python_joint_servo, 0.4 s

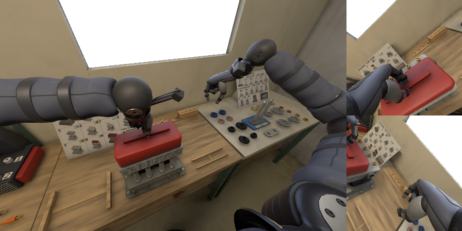R joints 89 82 -61 110 96 -80 5, 470 -372 353, 0 -1 -100, 91 41 0, 16, tips 15 25 125, 15 69 126, 6 44 74, -10 40 66, -22 39 59. L joints 113 11 -91 111 80 -89 99, 428 -62 308, -7 -2 -100, -100 3 7, 10, tips 15 -34 125, 24 -59 125, 5 -59 125, -10 -43 56, -22 -41 51. Torso joints 676. Base. Head -23 39. Camera 127 -34 620, 72 -31 -63, -39 -92 0
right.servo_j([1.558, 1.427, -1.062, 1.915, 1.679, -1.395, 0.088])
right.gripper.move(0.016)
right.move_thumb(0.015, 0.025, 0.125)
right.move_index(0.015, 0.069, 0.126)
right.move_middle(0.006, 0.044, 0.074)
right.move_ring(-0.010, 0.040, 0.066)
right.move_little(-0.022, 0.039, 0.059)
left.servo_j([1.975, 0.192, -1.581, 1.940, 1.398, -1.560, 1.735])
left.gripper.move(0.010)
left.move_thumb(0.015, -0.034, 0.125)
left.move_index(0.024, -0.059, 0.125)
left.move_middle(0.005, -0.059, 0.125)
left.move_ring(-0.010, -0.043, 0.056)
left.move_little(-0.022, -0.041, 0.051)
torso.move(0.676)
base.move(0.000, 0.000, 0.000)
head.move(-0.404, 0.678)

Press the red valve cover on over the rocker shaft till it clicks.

right.servo_j([1.560, 1.424, -1.062, 1.912, 1.678, -1.398, 0.089])
right.move_middle(0.006, 0.044, 0.075)
right.move_ring(-0.010, 0.041, 0.066)
right.move_little(-0.021, 0.039, 0.059)
left.servo_j([1.969, 0.191, -1.585, 1.940, 1.404, -1.562, 1.730])
left.gripper.move(0.016)
left.move_thumb(0.015, -0.030, 0.125)
left.move_index(0.024, -0.062, 0.125)
left.move_middle(0.006, -0.062, 0.125)
left.move_little(-0.021, -0.041, 0.051)
head.move(-0.401, 0.679)
